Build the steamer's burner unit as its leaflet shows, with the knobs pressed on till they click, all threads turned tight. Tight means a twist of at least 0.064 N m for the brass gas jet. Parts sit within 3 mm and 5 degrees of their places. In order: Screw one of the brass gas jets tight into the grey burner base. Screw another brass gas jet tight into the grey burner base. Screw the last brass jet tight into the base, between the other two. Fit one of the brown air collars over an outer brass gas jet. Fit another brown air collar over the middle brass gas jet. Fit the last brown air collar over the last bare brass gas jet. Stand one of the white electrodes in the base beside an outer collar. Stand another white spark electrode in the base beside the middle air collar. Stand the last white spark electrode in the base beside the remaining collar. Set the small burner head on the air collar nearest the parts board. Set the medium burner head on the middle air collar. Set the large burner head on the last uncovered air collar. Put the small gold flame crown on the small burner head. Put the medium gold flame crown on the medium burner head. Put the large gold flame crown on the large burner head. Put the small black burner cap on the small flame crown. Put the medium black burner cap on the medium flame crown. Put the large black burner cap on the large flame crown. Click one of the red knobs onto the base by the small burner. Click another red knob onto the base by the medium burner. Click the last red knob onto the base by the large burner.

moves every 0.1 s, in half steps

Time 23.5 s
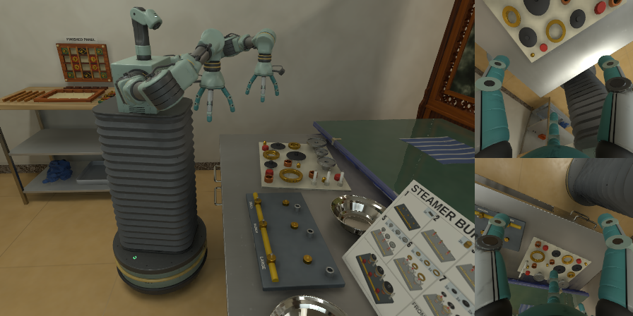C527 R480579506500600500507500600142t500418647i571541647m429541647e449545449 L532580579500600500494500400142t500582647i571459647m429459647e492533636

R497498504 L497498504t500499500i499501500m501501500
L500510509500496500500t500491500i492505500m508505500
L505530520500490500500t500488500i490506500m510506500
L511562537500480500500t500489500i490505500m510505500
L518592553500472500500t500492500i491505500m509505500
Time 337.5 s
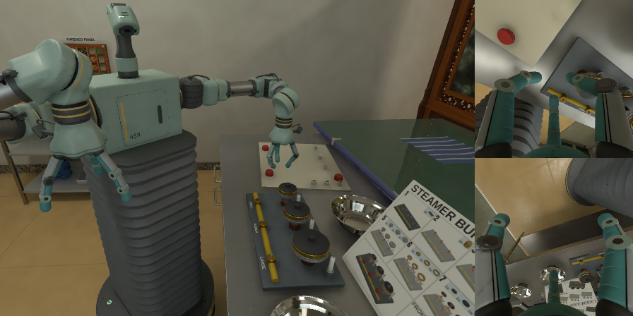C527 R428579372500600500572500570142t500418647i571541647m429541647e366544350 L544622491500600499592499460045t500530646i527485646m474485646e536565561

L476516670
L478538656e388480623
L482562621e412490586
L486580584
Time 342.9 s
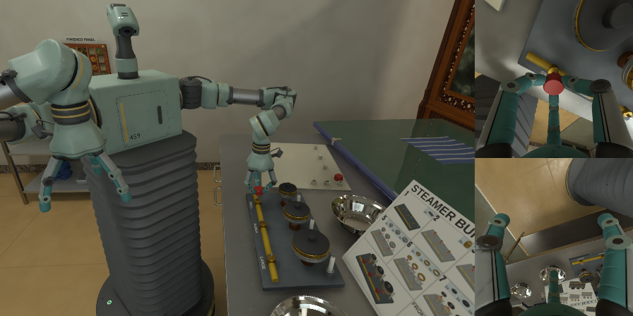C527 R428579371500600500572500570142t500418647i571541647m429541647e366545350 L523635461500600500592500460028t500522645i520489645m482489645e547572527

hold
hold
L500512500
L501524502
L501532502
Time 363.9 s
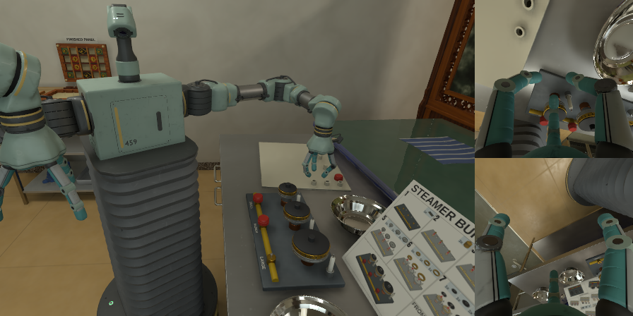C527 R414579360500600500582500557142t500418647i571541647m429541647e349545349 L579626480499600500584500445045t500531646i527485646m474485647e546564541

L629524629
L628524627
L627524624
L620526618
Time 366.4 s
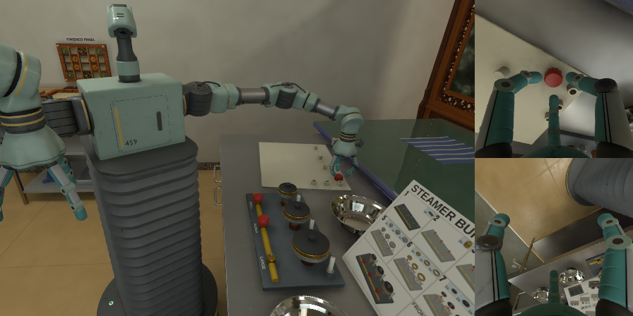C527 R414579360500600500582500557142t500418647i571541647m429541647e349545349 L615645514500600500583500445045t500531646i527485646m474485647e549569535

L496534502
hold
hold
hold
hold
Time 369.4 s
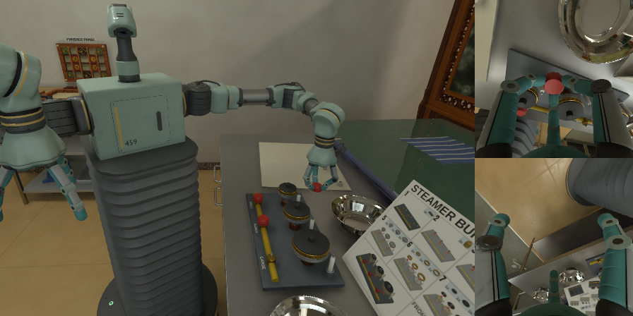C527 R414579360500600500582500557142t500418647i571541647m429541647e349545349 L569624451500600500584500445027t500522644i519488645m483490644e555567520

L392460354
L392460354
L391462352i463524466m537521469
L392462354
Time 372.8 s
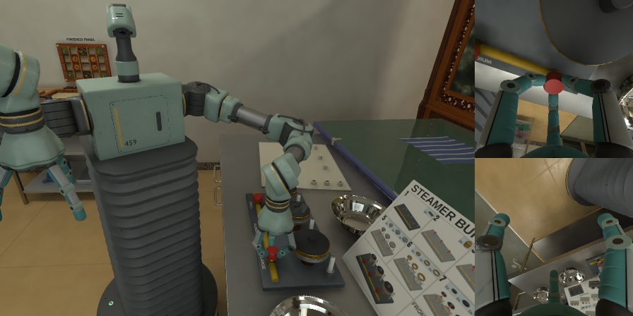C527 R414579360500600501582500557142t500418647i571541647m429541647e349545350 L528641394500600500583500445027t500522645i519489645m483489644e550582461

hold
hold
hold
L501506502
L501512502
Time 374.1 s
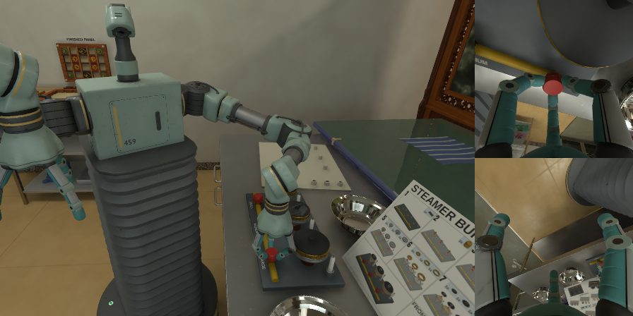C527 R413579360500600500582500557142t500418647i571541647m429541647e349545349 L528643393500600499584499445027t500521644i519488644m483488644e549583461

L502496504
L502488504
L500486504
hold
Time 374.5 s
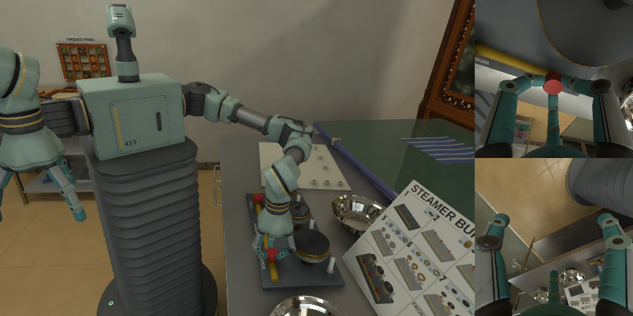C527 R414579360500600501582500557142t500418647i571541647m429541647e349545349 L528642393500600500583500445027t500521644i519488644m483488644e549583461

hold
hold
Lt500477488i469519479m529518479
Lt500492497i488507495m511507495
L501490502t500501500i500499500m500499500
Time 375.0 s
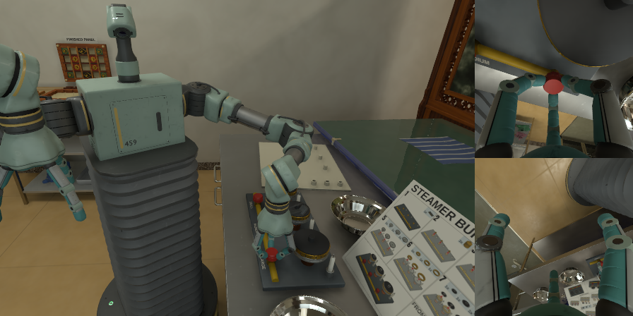C527 R414579360500600501582500557142t500418647i571541647m429541647e349545350 L528642394500600500583500445028t500522644i520488645m483489645e550583461

Lt500502500i501499500m499499500
Lt500502499i502498499m498499499
Lt500503499i503499499m498499499
Lt500510501i509496500m489494500
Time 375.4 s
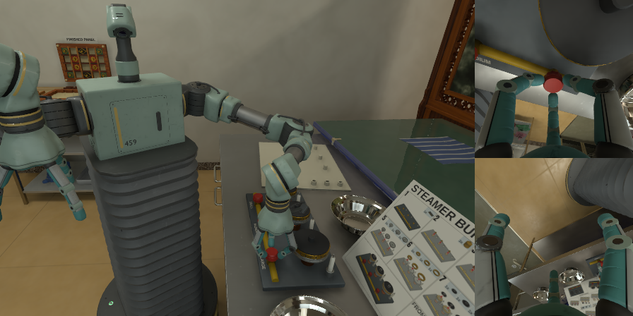C527 R414579360500600500582500557142t500418647i571541647m429541647e349545350 L528641394500600500584500445034t500525644i522486645m480487645e550582461

Lt500510502i509496501m489495501
Lt500508502
Lt500504501i504498501m495498501
L499494503t500503501
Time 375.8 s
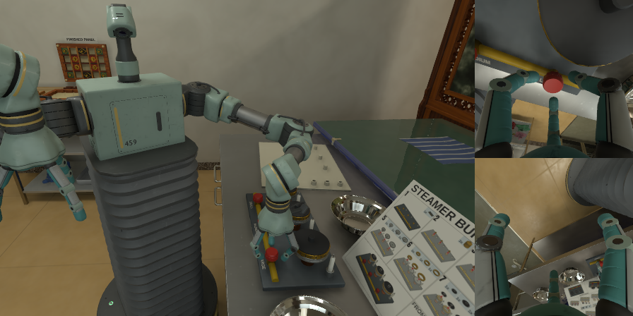C527 R414579360500600501582500557142t500418647i571541647m429541647e349545350 L528641393500600500583500445054t500535646i530482646m469482646e550582461

L499474503500506500500
L499452503500518500500i501500501
L499434503500546500500
L499428503500576500500
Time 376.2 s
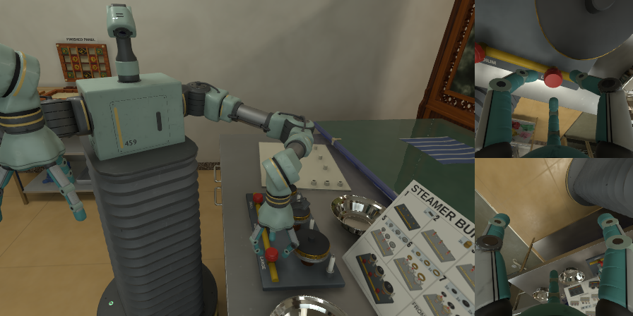C527 R414579360500600501582500557142t500418647i571541647m429541647e349545350 L528636393500600500579500438058t500537647i532481647m468481646e550578461

L499426503500608500500
L499426503500628500500
L499426503500640500500
L499426503500644500500
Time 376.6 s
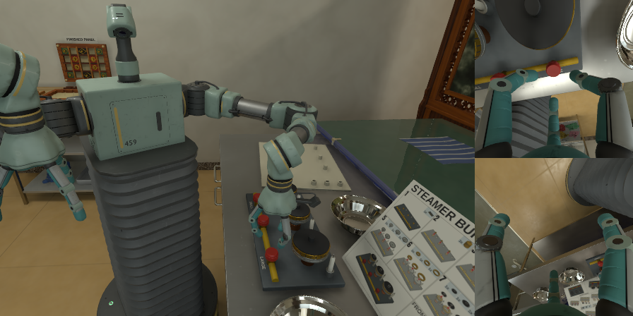C527 R414579360500600501582500557142t500418647i571541647m429541647e349545350 L528626394500600500537500407058t500537647i532481647m468481646e551567460

L499426503500644500500
L501428502500642500500
L499434503500632500500
L499440503500620500500
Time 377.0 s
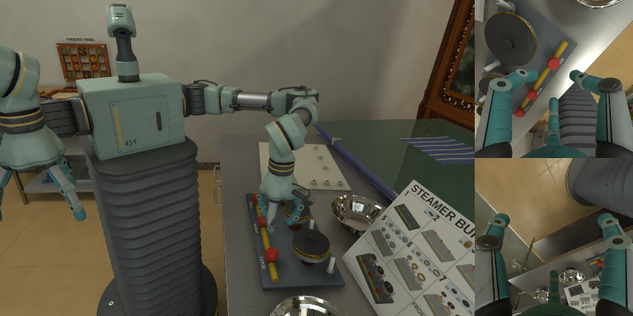C527 R414579360500600501582500557142t500418647i571541647m429541647e349545350 L528614394500600500454500411058t500537647i532481647m468481646e551555461

L499448503500602500500
L499456503500584500500
L499466503500564500500
L499476503500548500500
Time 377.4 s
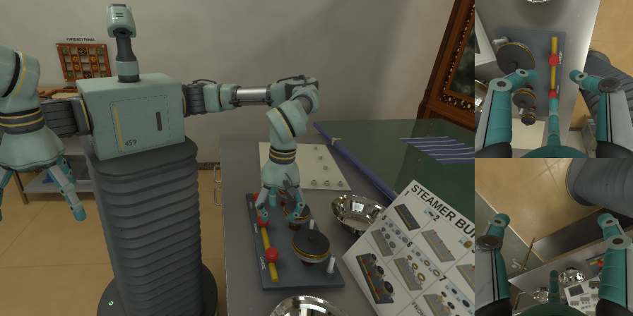C527 R414579360500600501582500557142t500418647i571541647m429541647e349545350 L528607394500600500417500444058t500537647i532481647m468481646e550548461

L501484502500530500500
hold
hold
L499496503
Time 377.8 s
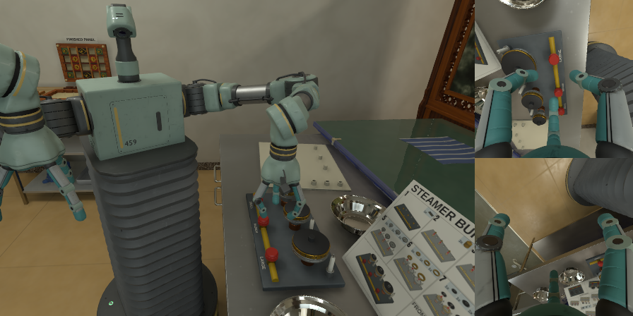C527 R414579360500600501582500557142t500418647i571541647m429541647e349545350 L528605394500600500411500455058t500537647i532481647m468481646e550546461

hold
hold
hold
hold
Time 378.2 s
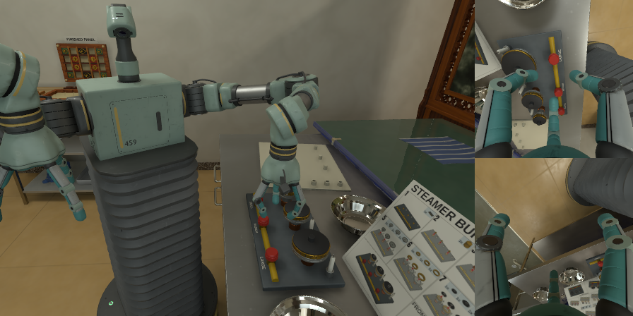C527 R414579360500600501582500557142t500418647i571541647m429541647e349545350 L528605394500600500411500455058t500537647i532481647m468481646e550546461

hold
hold
hold
hold
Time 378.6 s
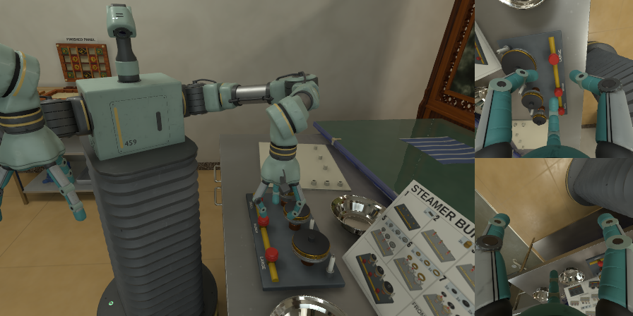C527 R414579360500600501582500557142t500418647i571541647m429541647e349545350 L528605394500600500411500455058t500537647i532481647m468481646e550546461

done
